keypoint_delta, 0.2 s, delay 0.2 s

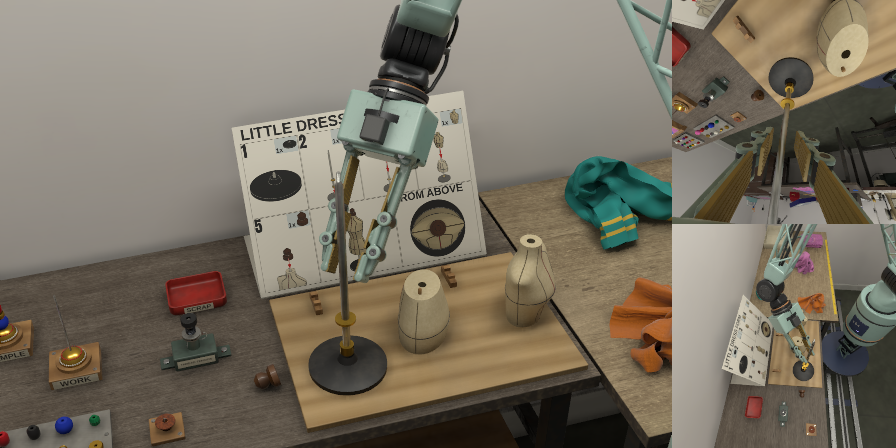R -16 794 1002, -32 74 -60, 89 2 -46, 40. Camera 1009, -3 59 81, 100 4 0

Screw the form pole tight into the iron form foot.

R462435475564542516578542568
